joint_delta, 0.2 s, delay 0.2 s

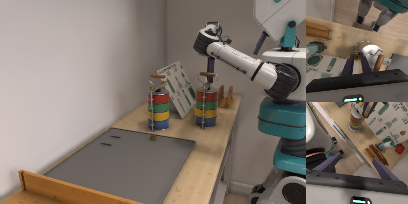R joints 127 76 -46 132 -35 115 26, 198 -265 1198, 34 20 -92, 78 -61 15, 128. L joints 114 2 -87 77 -67 98 -71, 415 -55 1088, 0 0 -100, -52 85 0, 25. Torso joints 344. Base. Camera -53 1204 1376, 53 -80 -30, -84 -55 -2

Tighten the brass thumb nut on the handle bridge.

L462497550502454536001475
